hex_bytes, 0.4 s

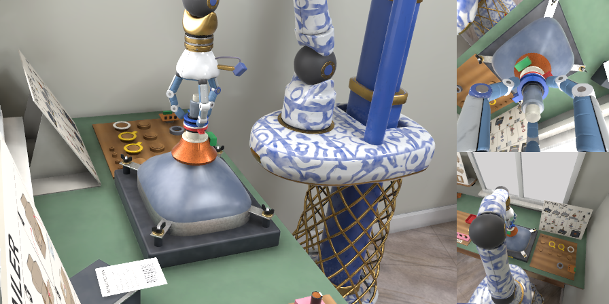R -35 459 1062, 1 100 0, -66 1 -75, 50, tips 0 -33 146, 29 16 146, -28 16 146. Base. Camera 711, 4 46 89, 100 -8 0

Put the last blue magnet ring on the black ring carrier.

7FE7FD838800800800C1E800800800800800800800800800800800800
